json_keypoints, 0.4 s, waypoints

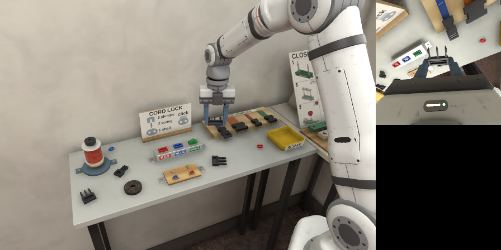R 498 -270 116, -5 9 -99, -87 -50 0, 50. Camera 187 435 610, 43 -71 -55, -86 -51 -1
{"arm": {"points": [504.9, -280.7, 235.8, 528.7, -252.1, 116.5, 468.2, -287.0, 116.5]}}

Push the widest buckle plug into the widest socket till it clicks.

{"arm": {"points": [423.6, -348.1, 218.9, 433.2, -317.0, 99.5, 394.1, -363.0, 99.6]}}
